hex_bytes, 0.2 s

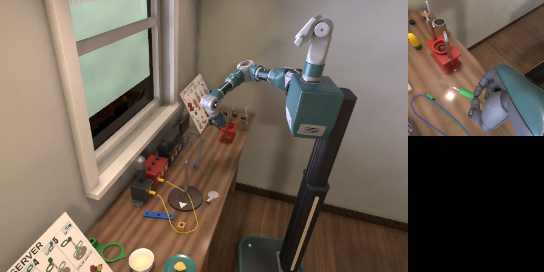R 103 809 1426, -30 89 35, 95 24 20, 0, tips 17 37 106, 19 54 107, 6 45 66, -10 42 58, -22 41 53. Base. Camera 1006, 3 52 85, 100 -6 0

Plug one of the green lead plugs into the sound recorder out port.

71D74860A8FF6F1739FED800800800800800800800800800800800800800800800800800800
